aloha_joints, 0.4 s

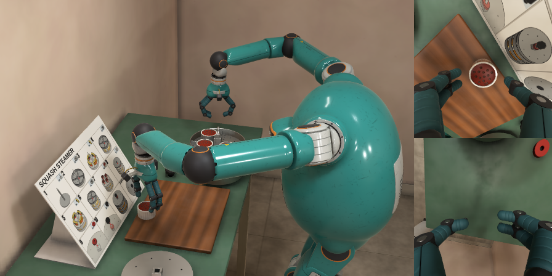R joints 82 69 -72 97 93 -83 19, 485 -276 103, 1 1 -100, 89 45 1, 45, tips 0 -32 130, 12 31 131, -12 31 131. L joints 82 66 -76 88 -88 80 9, 511 298 73, 1 1 -100, 86 -51 0, 76, tips 0 47 146, 12 -46 147, -12 -46 147. Torso joints 482. Base. Camera -160 1551 1097, 31 -82 -49, -93 -36 2
[1.425, 1.153, -1.328, 1.542, -1.541, 1.399, 0.154, 0.60, 0.000, 0.047, 0.146, 0.012, -0.046, 0.147, -0.012, -0.046, 0.147, 1.433, 1.203, -1.260, 1.692, 1.618, -1.455, 0.334, 0.36, 0.000, -0.032, 0.130, 0.012, 0.031, 0.131, -0.012, 0.031, 0.131, 0.482, 0.000, 0.000, 0.000]

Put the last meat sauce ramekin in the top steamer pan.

[1.389, 1.138, -1.336, 1.531, -1.564, 1.355, 0.151, 0.48, 0.000, 0.039, 0.146, 0.012, -0.037, 0.147, -0.012, -0.037, 0.147, 1.433, 1.203, -1.260, 1.692, 1.618, -1.455, 0.334, 0.36, 0.000, -0.032, 0.130, 0.012, 0.030, 0.131, -0.012, 0.031, 0.131, 0.482, 0.000, 0.000, 0.000]
